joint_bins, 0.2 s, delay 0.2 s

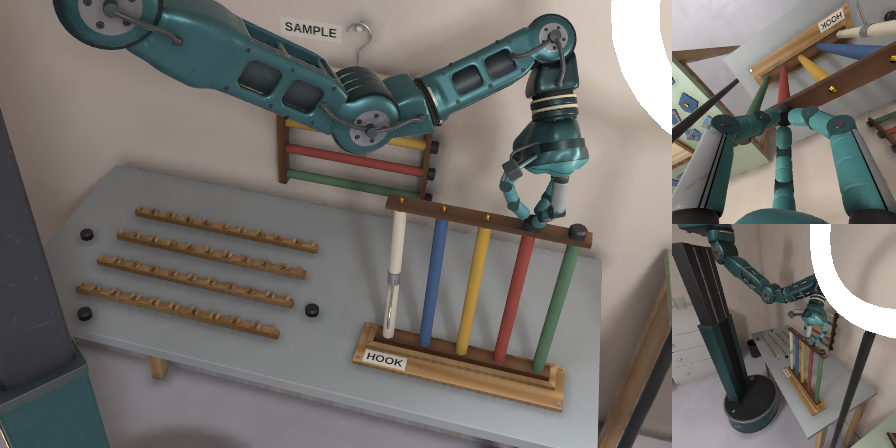R joints 19 49 62 -42 -108 -101, 561 -243 1075, 0 0 -100, 38 92 0, 12, tips 0 -14 151, 13 7 151, -13 7 151. Torso joints 806. Base. Camera -183 -744 1759, 46 61 -64, 80 -59 2

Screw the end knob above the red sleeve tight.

135 112 160 167 161 50 44 128 126 128 129 129 128 126 129 128 128 128 128 128
